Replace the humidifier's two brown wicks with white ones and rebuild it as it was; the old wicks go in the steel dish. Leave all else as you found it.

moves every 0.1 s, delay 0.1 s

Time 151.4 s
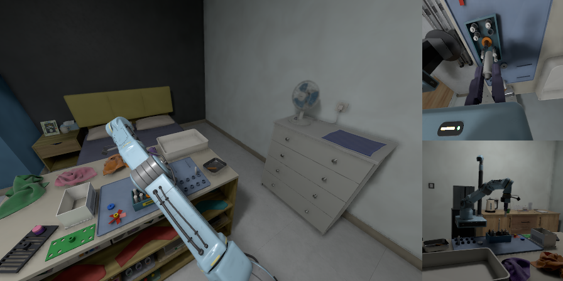C530 R399618395499600500451500587015e453580335

R500504500
R499510499
R499518499
R499525499
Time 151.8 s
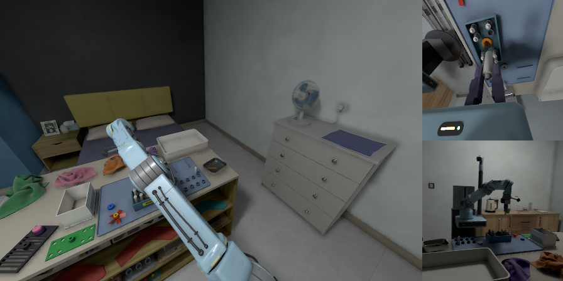C530 R398622394499600500451500587015e452579334

R500531499
R500534500
R500535500
R500536500
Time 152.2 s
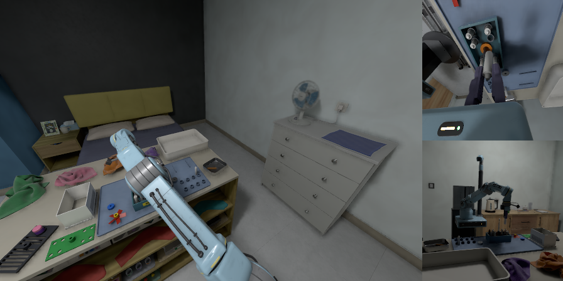C530 R398636394499600499451500587015e450580332

R500535499
R500534499
R500531500
R500526500
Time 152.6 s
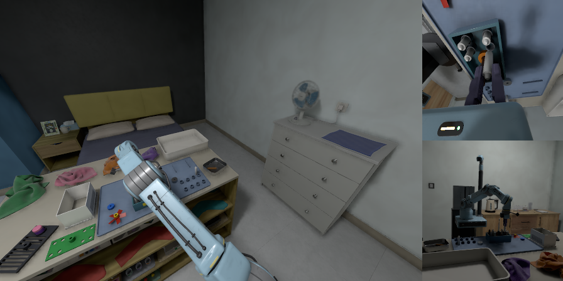C530 R398651394499600499451500587015e448584332

R500516500
R500508500
R500505500
R500505500
